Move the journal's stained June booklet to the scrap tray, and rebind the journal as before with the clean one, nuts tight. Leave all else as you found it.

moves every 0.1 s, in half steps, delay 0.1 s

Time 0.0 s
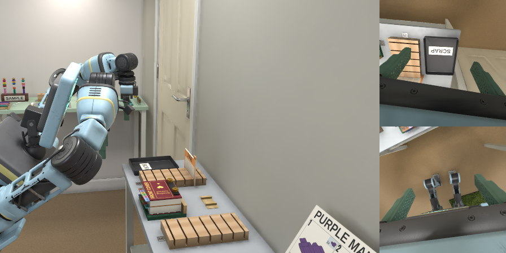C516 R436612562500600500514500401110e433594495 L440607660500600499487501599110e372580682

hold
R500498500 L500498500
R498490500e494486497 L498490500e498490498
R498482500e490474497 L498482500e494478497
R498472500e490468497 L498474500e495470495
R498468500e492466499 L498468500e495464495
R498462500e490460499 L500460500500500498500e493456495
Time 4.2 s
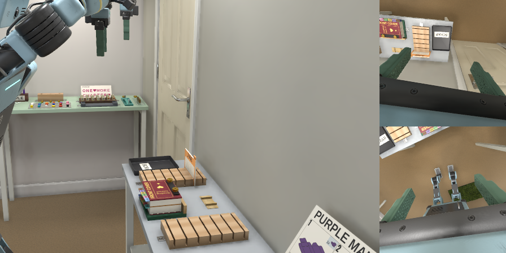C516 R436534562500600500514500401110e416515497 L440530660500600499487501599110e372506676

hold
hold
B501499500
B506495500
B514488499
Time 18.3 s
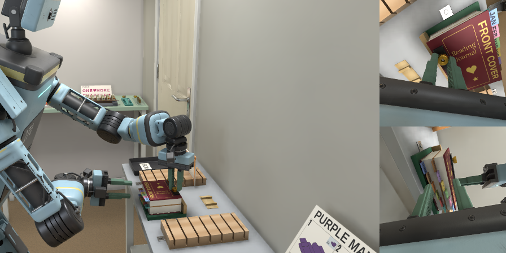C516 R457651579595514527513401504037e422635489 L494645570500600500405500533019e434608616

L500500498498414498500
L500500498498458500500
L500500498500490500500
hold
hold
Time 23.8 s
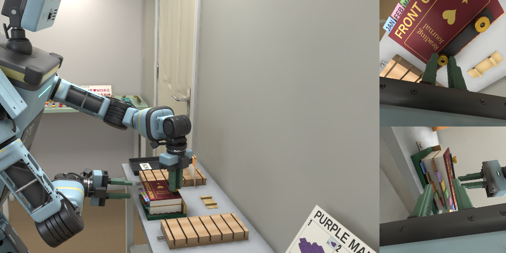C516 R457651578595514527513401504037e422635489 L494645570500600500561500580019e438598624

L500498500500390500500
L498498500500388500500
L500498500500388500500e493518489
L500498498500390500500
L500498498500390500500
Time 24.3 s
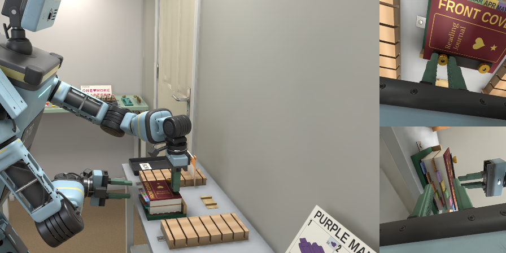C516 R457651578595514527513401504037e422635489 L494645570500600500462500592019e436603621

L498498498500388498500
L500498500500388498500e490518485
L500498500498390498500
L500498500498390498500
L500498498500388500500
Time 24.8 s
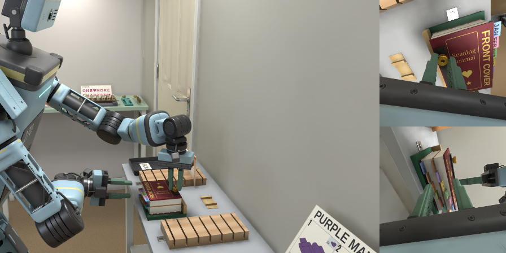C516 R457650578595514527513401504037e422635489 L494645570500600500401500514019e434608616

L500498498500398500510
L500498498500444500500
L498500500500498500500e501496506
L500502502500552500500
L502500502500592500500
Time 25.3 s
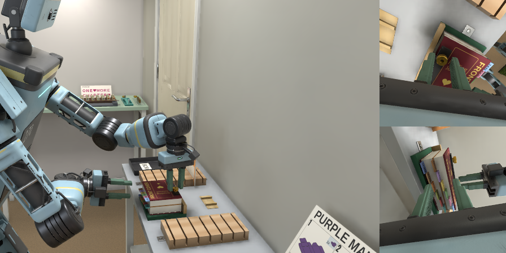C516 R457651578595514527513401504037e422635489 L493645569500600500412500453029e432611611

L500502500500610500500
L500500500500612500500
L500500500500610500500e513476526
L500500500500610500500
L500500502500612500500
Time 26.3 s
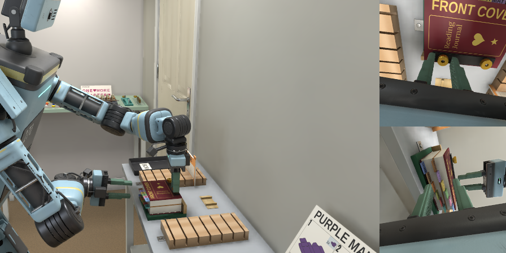C516 R457651578595514527513401504037e422635489 L493645569501600500494500600029e437601622

L500500500500612500500
L500500500500612500500
L500500500500610500500
L500498500500610500500
L500498500500612500500
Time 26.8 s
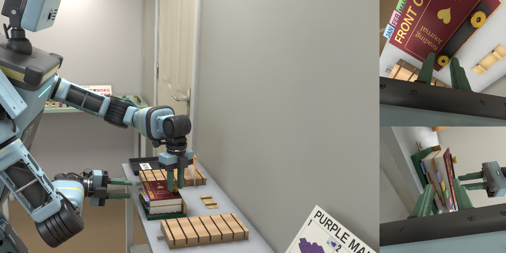C516 R457651578595514527513401504037e422635489 L493645569500600500583500556029e439596625

L500500500500612500500
L500500500502612500500e507478507
L500500500502612500500
L500500500500612500500
L500500500500610500500
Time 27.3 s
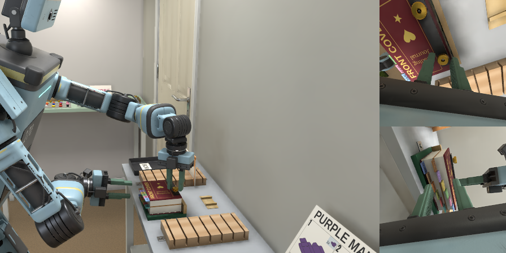C516 R457651578595514527513401504037e422635489 L493645569500600500590500456029e441591626

L500500500500610500500
L500500500500612500500
L500500500500612500500e503482504
L500500500500604500500
L500498500500566500500
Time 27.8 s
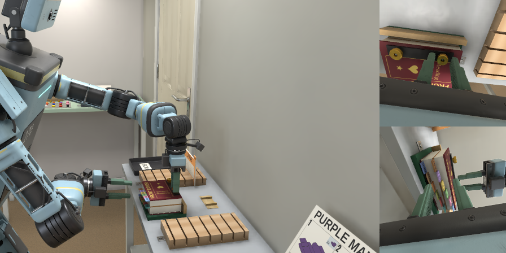C516 R457651578595514527513401504037e422635489 L493645569500600500507500400029e442587627

L500502500
hold
L500500500
L500500500500498500471
L500500500500488500500
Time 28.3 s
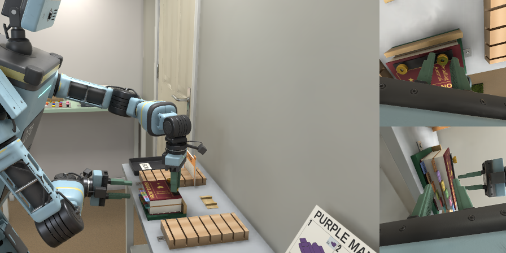C516 R457651578595514527513401504037e422635489 L493645569500600500478500402029e442586628

L500500500500472500500
L500500500500438500500
L500500500500408500500
L500500500500392500500
L500500500500390500500e498508498
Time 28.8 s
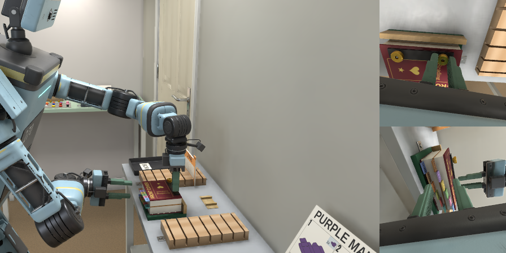C516 R457651578595514527513401504037e422635489 L494645569500600500521500402019e441588627

L500500500500390500500
L500500500500390500500
L500500500500388500500
L498500500500388500500
L498500500500390500500
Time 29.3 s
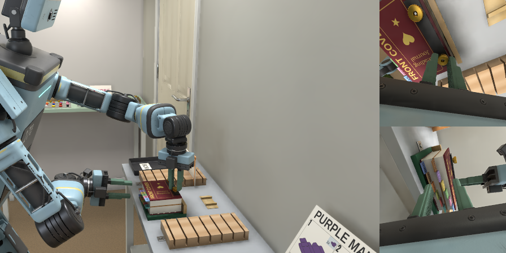C516 R457651578595514527513401504037e422635489 L494645569500600500595500469019e440592626

L500500500498390500500e497512496
L500500500498390500500
L498500500500390500500
L498500500500388500500
L500500500500390500500
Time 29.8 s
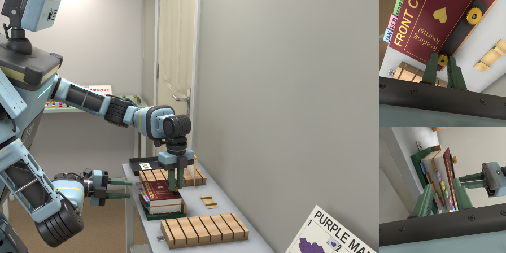C516 R457651578595514527513401504037e422635489 L494645569500600500576500565019e439596625

L500500500498390500500e495514491
L500500500498390500500
L500500498500388500500
L498498498500388500500
L498498498500390500500
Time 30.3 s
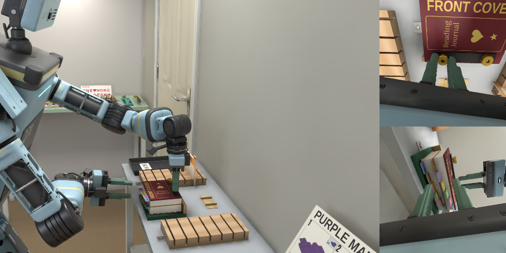C516 R457651578595514527513401504037e422635489 L494645569500600500482500598019e437601622

L500498498500390500500
L500498498498390500500e494518487
L500498498498390498500
L500498498500390498500
L500498498500390498500
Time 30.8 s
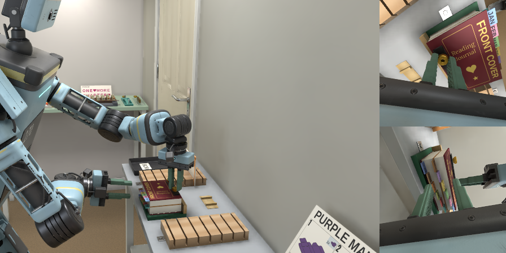C516 R457651579595514527513401504037e422635489 L493645569500600500406500535019e435607617

L500498498498390500500e489516478
L500498498498398500511
L500498498500442498500
L500498498500498498500
L500502500500554500500
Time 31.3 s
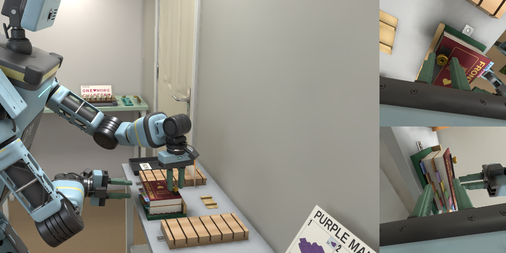C516 R457651578595514527513401504037e422635489 L493645569500600500413500450030e432611612

L502502502500592500500
L502500502500608500500
L500498500500612500500e515476526
L500500500502612502500
L500500502502610502500
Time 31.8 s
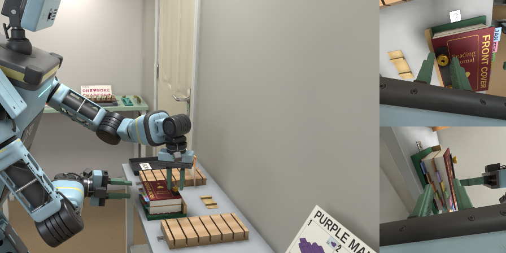C516 R457651578595514527513401504037e422635489 L494645569501600500401501516030e434607617

L500500500500610500500
L500500500498612500500
L500500500500612502500e510476519
L500500500500612502500
L500500500500610500500
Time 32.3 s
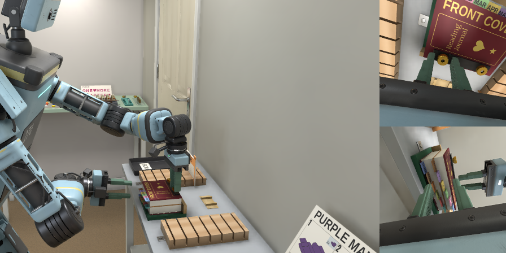C516 R457651579595514527513401504037e422635489 L493645569500600500475500597030e437601621

L500500500500610500500
L500500500500612500500
L500500500500612500500
L500500502500612500500e507476511
L500500500500612500500
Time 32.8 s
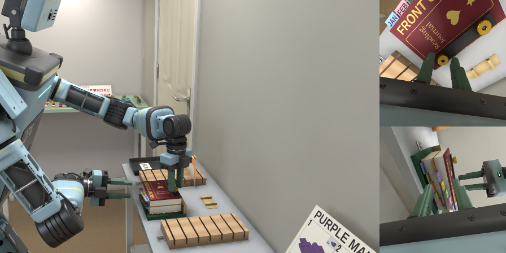C516 R457651578595514527513401504037e422635489 L493645569500600500571500571030e439597624

L502498500500610500500
L500502500502610500500
L500500500500612500500
L500500500500612500500
L502500502500612500500
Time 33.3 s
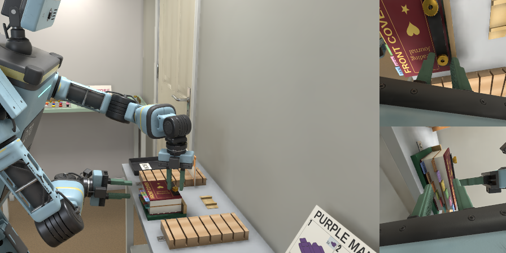C516 R457651578595514527513401504037e422635489 L493645569500600500597500474030e440592626

L500500500500612500500e507480507
L500500500500612500500
L500498500500610500500
L500498500500610500500
L500500500500604500500
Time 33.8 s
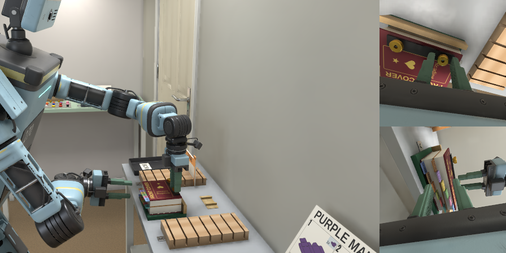C516 R457651578595514527513401504037e422635489 L494645569500600500526500404030e442588627

L500500500500566500500
hold
hold
L500502500500500500500
hold
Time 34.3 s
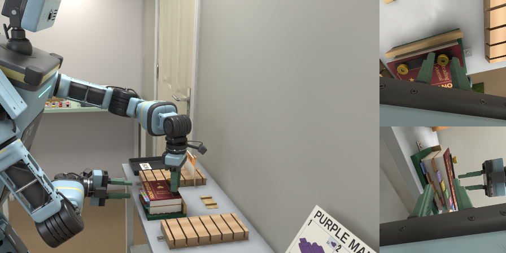C516 R457651578595514527513401504037e422635489 L494645569500600500477500403030e442586627

L500500500500498500471
L500500500500488500500
L500500500500472500500
L500500500500438500500e498500500
L500500500500406500500
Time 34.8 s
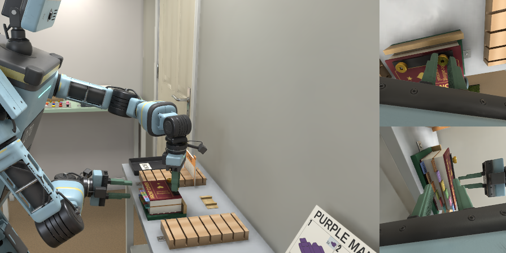C516 R457651578595514527513401504037e422635489 L494645569500600500487500401019e442587627

L500500500500392500500
L500500500500390500500
L500500500500390500500
L500500500500390500500
L500500500500388500500e498510500
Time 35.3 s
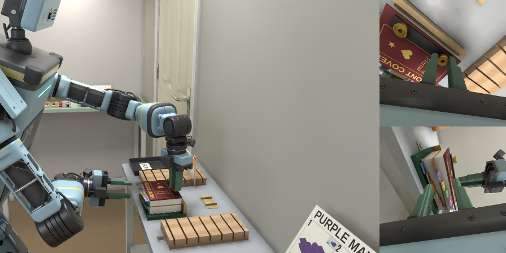C516 R457651578595514527513401504037e422635489 L494645569500600500574500432019e441590627

L500500500500388500500
L500500500500390500500
L500500500500390498500
L500500500500390498500
L500500498500390500500
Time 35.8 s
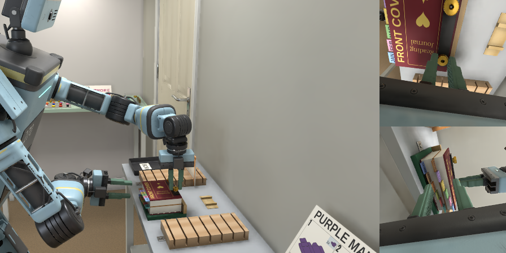C516 R457651578595514527513401504037e422635489 L494645570500600500596500529019e440594626

L500500498498388500500e495512493
L500500498498388498500
L500500500500390500500
L500500500500390500500
L500500500500388500500
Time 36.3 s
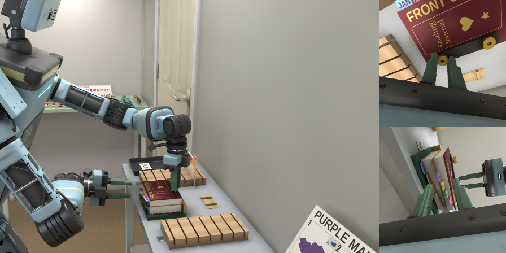C516 R457651578595514527513401504037e422635489 L494645569500600500524500597019e438598623

L500500500500388500500
L500500500498390498500e493516489
L500500500500390498500
L500500500500390500500
L500500500500388500500
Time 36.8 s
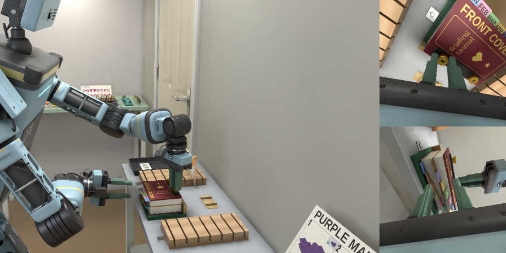C516 R457650578595514527513401504037e422634489 L494645569500600500428500570019e436604620

L500500500498388498500
L500500500498390498500e492520483
L500500500500390500500
L500500500500398500510
L500500500500444500500
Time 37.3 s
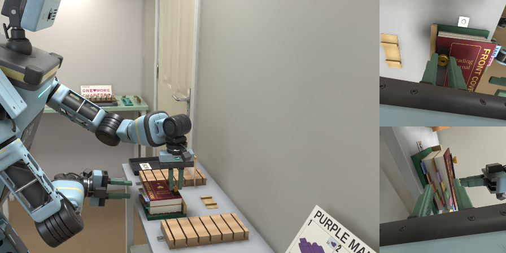C516 R457651578595514527513401504037e422635489 L494645570500600500404500473019e433609614

L500500498500498500500
L500500500500552500500
L500500500500590500500e511482526
L500500500500608500500
L500500502500610500500
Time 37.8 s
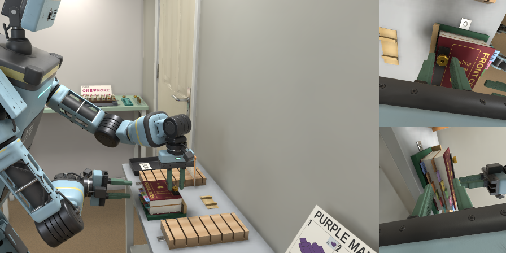C516 R457651578595514527513401504037e422635489 L494645569500600500401500484029e433609615

L500500500500610500500
L500500500500608500500
L500500500500608502500e512474520
L500500500500610502500
L500498500500610500500
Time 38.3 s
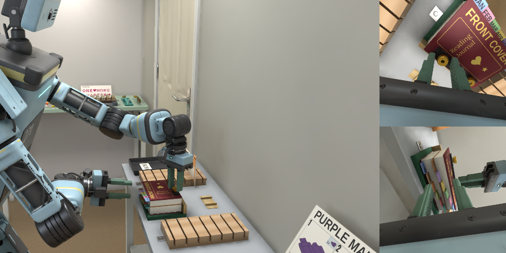C516 R457651578595514527513401504037e422635489 L494645569500600500435500576029e436603620

L500500500500610500500
L500500500500610500500
L500500500500608500500
L500500500500608500500
L500500500502610500500e509476509
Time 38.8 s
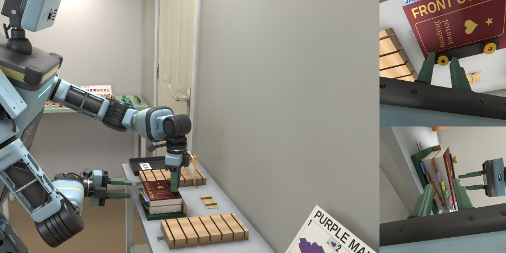C516 R457651578595514527513401504037e422635489 L494645569500600500532500595029e438598624

L500500502502610500500
L500500502500610500500
L500500500500610500500
L500500498500610500500
L500500500500608500500
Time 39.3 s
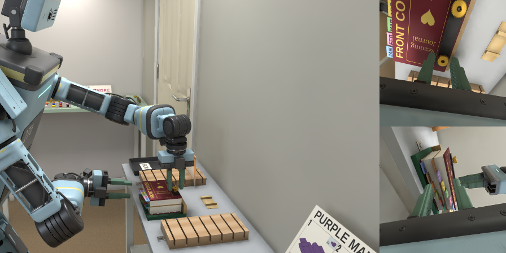C516 R457651578595514527513401504037e422635489 L494645570500600500598500521029e440593626

L500500500500608500500
L502500500500610500500e508478503
L500500500502610500500
L500500500502608500500
L500500500500602500500
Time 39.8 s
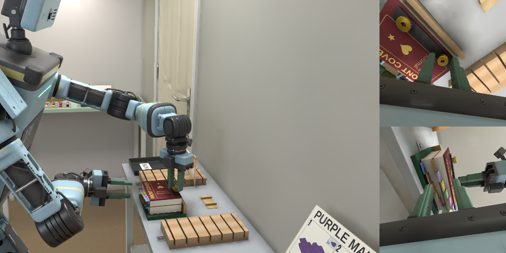C516 R457651578595514527513401504037e422635489 L494645569500600500569500428029e441589627

L500500500500564500500
L500500502500524500500
L500500500
hold
L500500500500496500471
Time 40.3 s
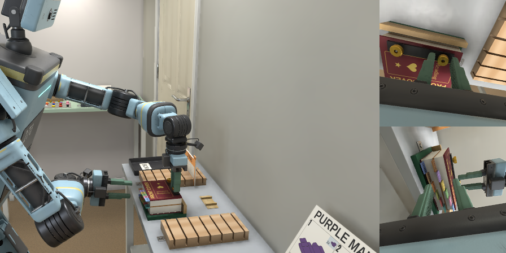C516 R457651578595514527513401504037e422635489 L494645570500600500526500403029e441588627

L500500500500488500500
L500500500500472500500
L500500500500438500500
L500500500500408500500e498508498
L500500500500396500500
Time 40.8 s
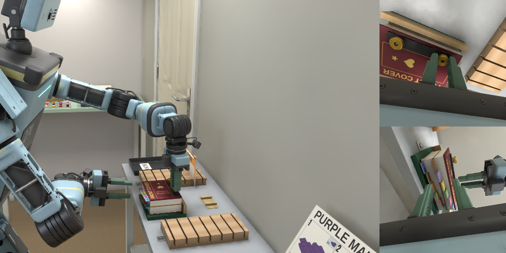C516 R457651578595514527513401504037e422635489 L494645569500600500549500413019e441589627

L500500500500392500500
L500500500500390500500
L500500500500392500500
L500500500500392500500e496510498
L500500500500392500500
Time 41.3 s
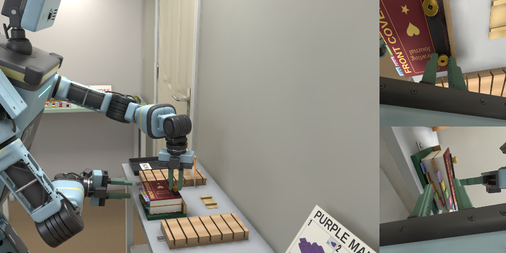C516 R457651578595514527513401504037e422635489 L494645569500600500600500494019e440592626

L500500500500392498500
L500500500500390498500
L500500500498390500500
L500500500498392500500
L500500500500392500500e495512493
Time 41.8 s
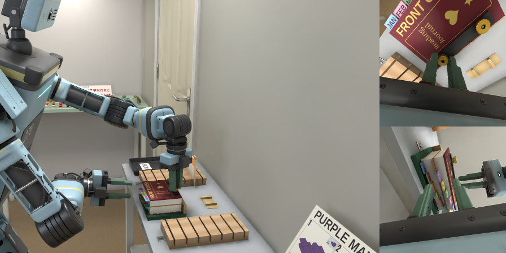C516 R457651578595514527513401504037e422635489 L494645570500600500557500582019e439597624

L500500500500392500500
L500500500500392500500
L500500498500392500500
L500500498500390498500
L500500498500392498500
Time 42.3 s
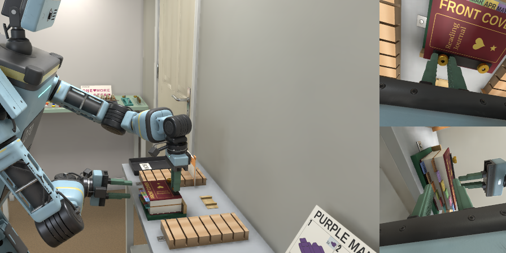C516 R457651578595514527513401504037e422635489 L494645570500600500460500592019e437602621

L500498498498392500500e493516489
L500498500498392500500
L500500500500392500500
L500502500500392500500
L500500500500392498500
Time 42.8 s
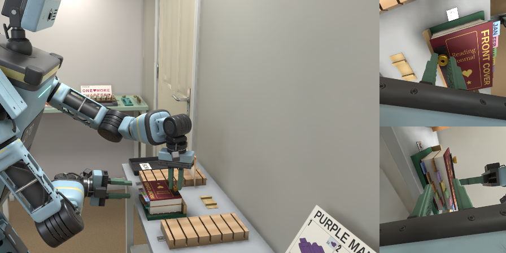C516 R457651578595514527513401504037e422635489 L494645570500600499401500515019e434607617

L500498500500398498500e490516481
L500496500500436500500
L500492500500478500500
hold
hold
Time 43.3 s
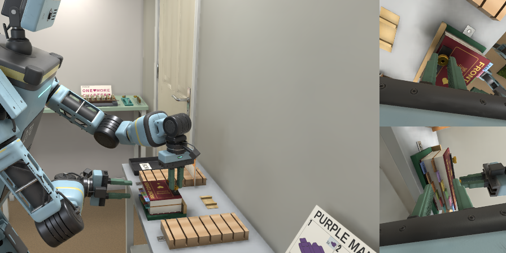C516 R457651578595514527513401504037e422635489 L494644570500600500415500448019e432610613

hold
L502486500
L509474507500502500500
L533478526500516500500
L557494547500530500500
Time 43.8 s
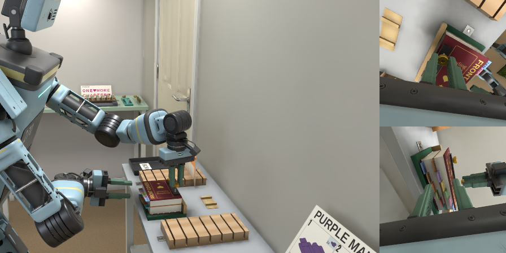C516 R457651578595514527513401504037e422635489 L494641570501600500414500449019e433609613

L564522554500538500500
L557552547500540500500
L535578529500538500500
L513588510500538498500
L500578500500540498500
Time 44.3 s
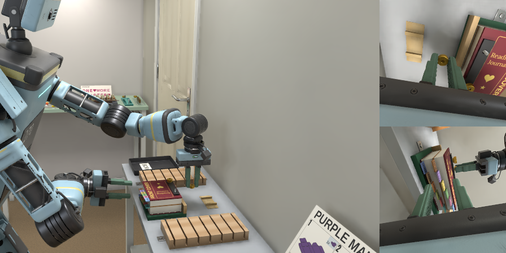C516 R457651578595514527513401504037e422635489 L508650581499600499402499479019e438601614

L498556500500538498500
L500534500500522500500
L500522500
hold
L500504500500500498500
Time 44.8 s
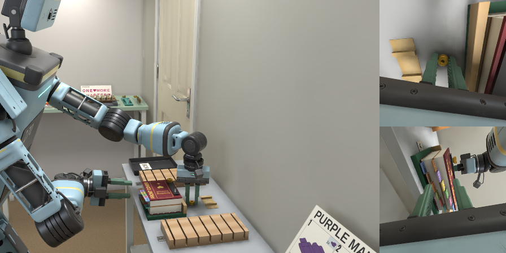C516 R457651578595514527513401504037e422635489 L508664581500600499400500504019e437603611

L500500500
hold
L500500500500500502514
hold
hold
